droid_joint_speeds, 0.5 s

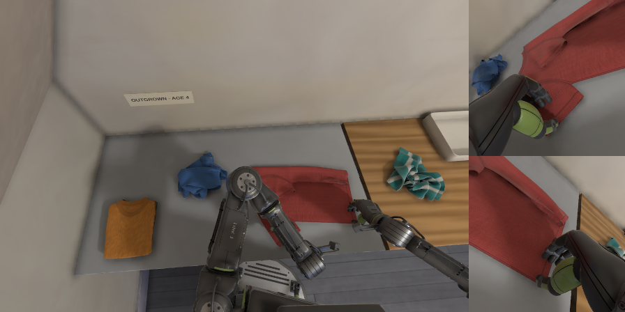R joints 101 69 -106 130 60 -62 59, 422 -229 27, -4 0 -100, 98 20 -4, 30, tips 15 24 124, 21 69 125, 4 70 126, -13 70 122, -28 72 109. L joints 105 2 -103 133 79 -106 160, 292 22 27, 1 0 -100, -86 -51 -1, 30, tips 15 -25 125, 21 -69 125, 4 -69 125, -13 -70 122, -28 -72 109. Torso joints 262. Base. Camera 121 188 920, 45 10 -89, 22 -98 0

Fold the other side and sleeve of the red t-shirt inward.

[-0.03, 0.02, -0.01, 0.02, -0.06, 0.03, 0.02, 0.68, 0.000, 0.000, 0.000, 0.000, 0.000, 0.000, 0.000, 0.000, 0.000, 0.000, 0.000, 0.000, 0.000, 0.000, 0.000, 0.02, -0.03, -0.04, -0.01, 0.01, 0.03, 0.05, 0.69, 0.000, 0.000, 0.000, 0.000, 0.000, 0.000, 0.000, 0.000, 0.000, 0.000, 0.000, 0.000, 0.000, 0.000, 0.000, 0.000, 0.000, 0.000, 0.000]
